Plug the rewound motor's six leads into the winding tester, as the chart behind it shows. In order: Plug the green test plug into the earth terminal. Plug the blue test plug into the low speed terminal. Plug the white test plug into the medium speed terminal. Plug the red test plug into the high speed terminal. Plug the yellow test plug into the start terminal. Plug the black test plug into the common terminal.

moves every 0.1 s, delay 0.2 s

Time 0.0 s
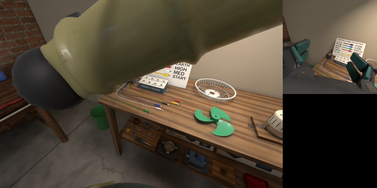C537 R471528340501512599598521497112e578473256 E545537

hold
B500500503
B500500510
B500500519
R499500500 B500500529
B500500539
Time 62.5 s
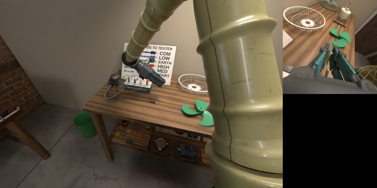C537 R528591399578562487490492401011e534478330 E479537

R481494526499495518500
R480499526499495519500
R481500526499496519500
R481501527499496519500
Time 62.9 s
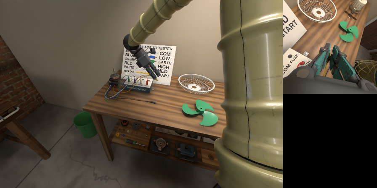C537 R521585410559580491500489401011e548477331 E479537

R480501527499495519500
R480502527499495519500
R480502527499495518500
R478502528499495519500
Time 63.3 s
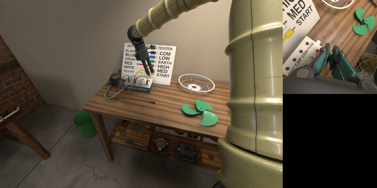C537 R512585421535594492510488401011e560484338 E479537

R477502529499495519500
R476503530500496519500
R474503531500496519500
R471503534499495519500e515543530
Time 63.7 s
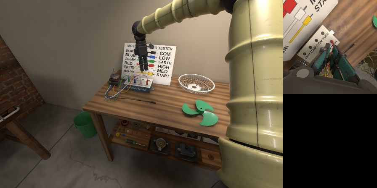C537 R503585434509599492521490403011e569494347 E479537

R470506535499495519500e512549532
R475522530499496517500e511552530
R481535522500498513500e509547525
R489535511500499508500
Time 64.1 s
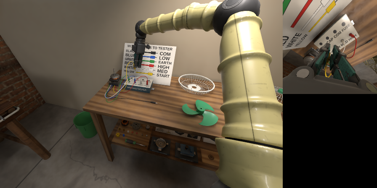C537 R491586448482598490530496405011e573510359 E479537

R495527503
R499518499
R500510499
R499505499
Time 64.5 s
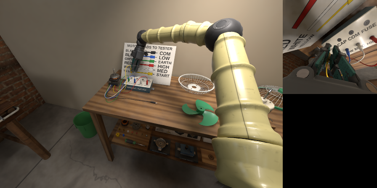C537 R486599454470595489533499405011e575524366 E479537

R498502499
hold
hold
hold
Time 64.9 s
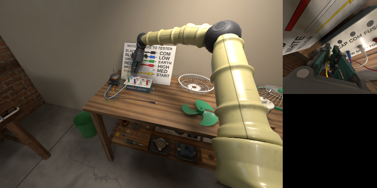C537 R486602454470595489532499405011e575525366 E479537

R501503499
R501506499501500500500
R500507499
R500507499
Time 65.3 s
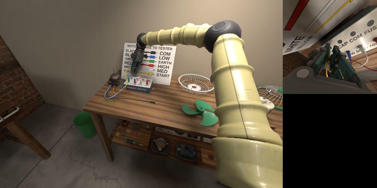C537 R486602454470595489533499405011e576525367 E479537

R500506499
R500505500
R499505500
R499505500
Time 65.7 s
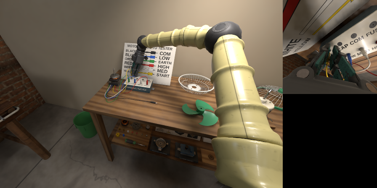C537 R486605454470595490532500405011e576526367 E479537

R500507499500500500500
R500508499
R500509499
R500508499
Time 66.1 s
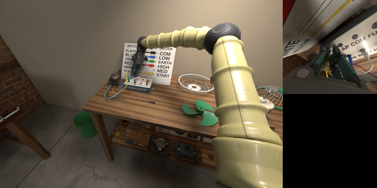C537 R486607454469595490532501405011e577527367 E479537

R500510499
R500511500
hold
hold
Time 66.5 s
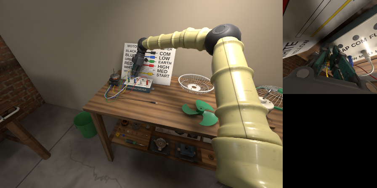C537 R486608454468594490532501405011e577528368 E479537

R500502499
R500499499
hold
R500498499
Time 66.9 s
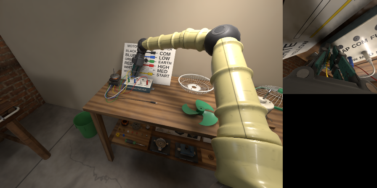C537 R486609454468594490532501405011e577528368 E479537

hold
hold
R500499499500500500514
hold
hold
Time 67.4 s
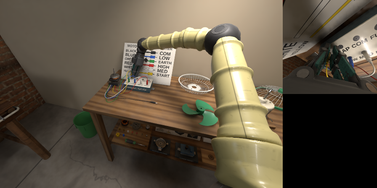C537 R486609454469595490532501405011e577528367 E479537

R499500500
R498500500
hold
hold
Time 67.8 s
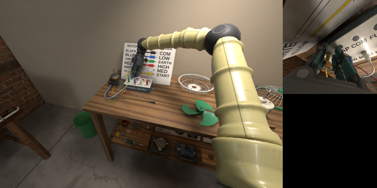C537 R486609454469595490532501405025e577528367 E479537

hold
R503492500500500500505
R506483501500500499500
R511469503500501496500
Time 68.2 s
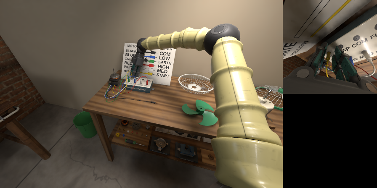C537 R486609454469595490532500405025e577528368 E479537

R514460502500502492500
R517461492500504487500
R519468480500505483500
R519481472500505481500
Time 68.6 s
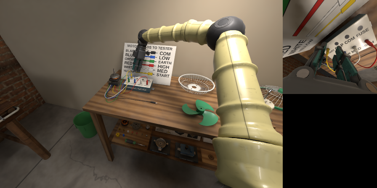C537 R491595454477597491530498405030e576522365 E479537

R516492468500506480500
R514499467500506480500
R513499467500505480500
R512499468500506480500
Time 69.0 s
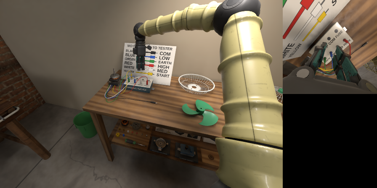C537 R499589442503600492520492402030e573508357 E479537

R511499470500506481500
R511499471499506481500
R511500471499506480500
R509500471500506480500
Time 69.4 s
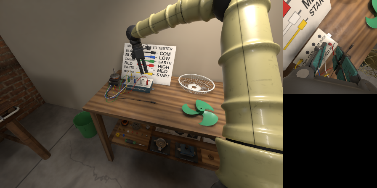C537 R504588429529595491509488401030e566497350 E479537

R509501471500505480500
R510500471499506480500
R509501471499506481500
R509502470500506481500
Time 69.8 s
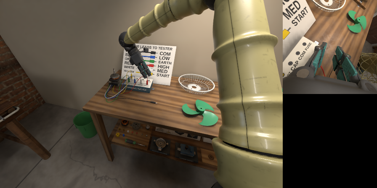C537 R509589417554583488497488401030e554490345 E479537

R510503469500506480500
R509507470499506480500e459496491
R509513471499506481500e447498488
R508521473500506481500e439505490
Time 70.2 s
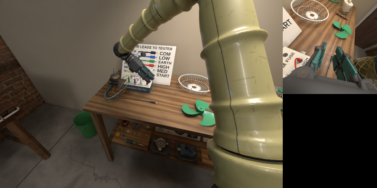C537 R513590404574565482484491402030e541486341 E479537

R506529476500506481500e433515495
R502539485500506481500e437530508
R499545492500505483500
R499541496500503490500
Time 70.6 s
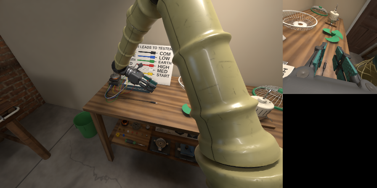C537 R517600393587542475474496404030e516488337 E479537

R501529498
R500516499
R499509500
R499505500
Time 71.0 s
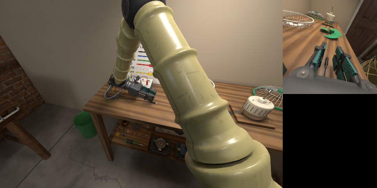C537 R516616392591531471470500405030e502502344 E479537

hold
R501500499
hold
hold
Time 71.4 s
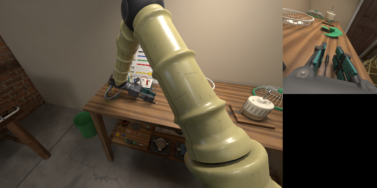C537 R516617392591531471470500405030e501504345 E479537

hold
R500502500500500500489
R500504500
R500507500
R500508500
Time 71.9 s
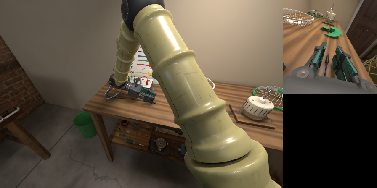C537 R516618392591531471470500405026e501504345 E479537

R500507500500499500500
R500505499
R500503499
hold
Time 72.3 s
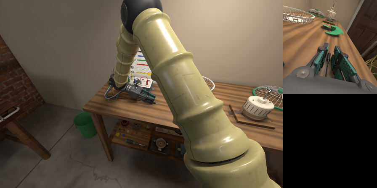C537 R516621392591531472471500404019e500506346 E479537

R500501500
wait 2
R500501500500500500481
R500500500
hold
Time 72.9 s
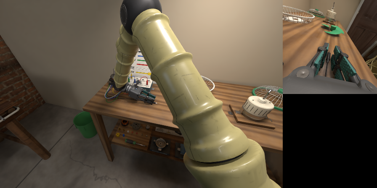C537 R516622392591531472471500404019e500507347 E479537

hold
hold
hold
R499493500
R498484500500500502500
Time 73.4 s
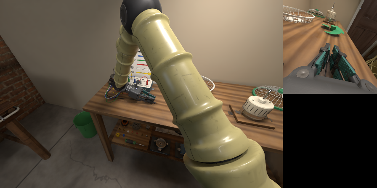C537 R516622392591531472471500404011e500507347 E479537

R499472500500498508500
R500464501500496513500e534462482
R501461501500495516500
R500463502499495517500
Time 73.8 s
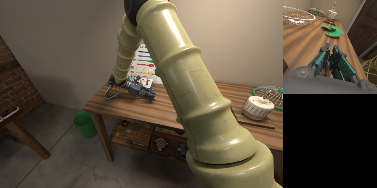C537 R516613392589538474473498404011e504500343 E479537

R499466504499495518500
R500469508500495518500
R501473512500495518500
R499477516500495518500
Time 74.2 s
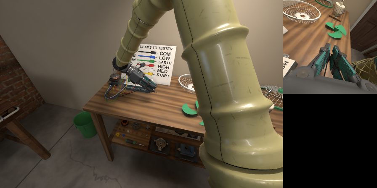C537 R516597394578560481483491402011e523483334 E479537

R498482520500495518500
R497486523500494518500
R497490525500494518500
R498494526500495518500
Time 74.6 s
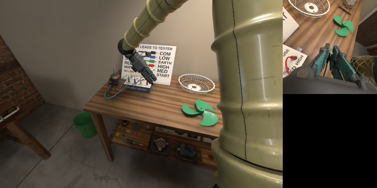C537 R515588401560579486493488401011e542477331 E479537

R497498527500495518500
R497500528500494518500
R497501528500494518500
R497501528500495518500
